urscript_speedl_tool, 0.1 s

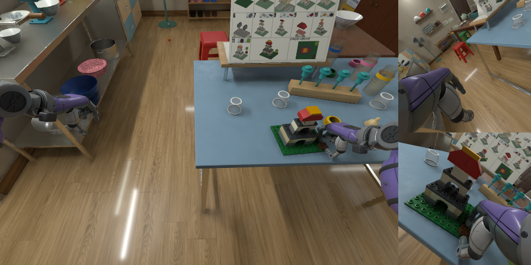R 427 513 339, -3 100 1, -12 -1 99, 16, tips 17 25 106, 17 67 108, 6 45 64, -10 43 56. L -340 420 361, 0 100 0, -26 0 -97, 27, tips 14 -18 124, 15 -76 125, 7 -43 74, -10 -41 66. Base. Head 0 52. Camera 1279, 0 79 62, 100 0 0

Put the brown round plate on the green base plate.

speedl(in_tool([0.000, 0.001, -0.019, 0.00, 0.00, 0.00]), a=5) # right
rq_move(204) # right
set_thumb([0.000, -0.013, -0.003]) # right
set_index([0.000, 0.010, -0.001]) # right
set_middle([0.000, 0.000, 0.000]) # right
set_ring([0.000, 0.000, 0.000]) # right
speedl(in_tool([0.000, 0.000, 0.000, 0.00, 0.00, 0.00]), a=5) # left
rq_move(184) # left
set_thumb([0.000, 0.000, 0.000]) # left
set_index([0.000, 0.000, 0.000]) # left
set_middle([0.000, 0.000, 0.000]) # left
set_ring([0.000, 0.000, 0.000]) # left
set_base([0.000, 0.000, 0.00])
set_head([0.00, 0.00])
